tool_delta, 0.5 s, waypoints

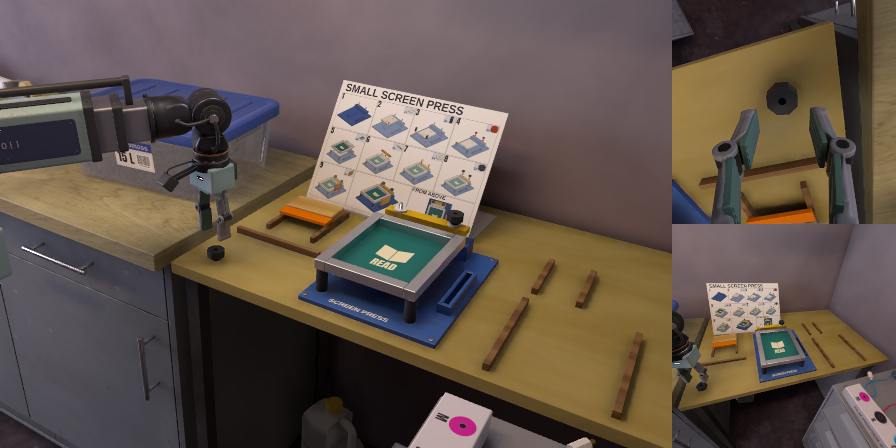R -208 576 1107, 0 100 0, -73 0 69, 44. Base. Camera 644, 2 45 89, 100 -4 0

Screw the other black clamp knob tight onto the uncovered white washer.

R501498547500500498500 B500500500
